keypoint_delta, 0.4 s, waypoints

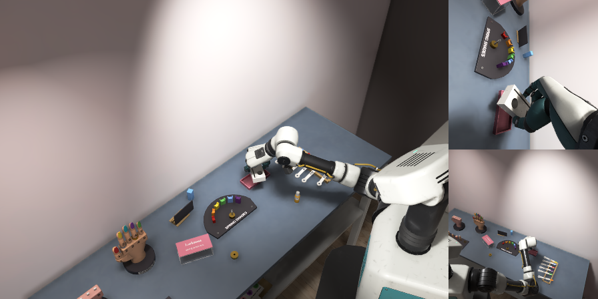R 80 1168 1059, 0 93 38, -98 7 -17, 29, tips 14 16 124, 15 74 125, 6 45 63, -10 42 56, -22 42 51. Base. Camera 1262, -2 71 71, 100 4 0

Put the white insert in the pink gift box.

R488500518518501479548500506t501515498i502486497m500500500r500500500l500500500 B500500500
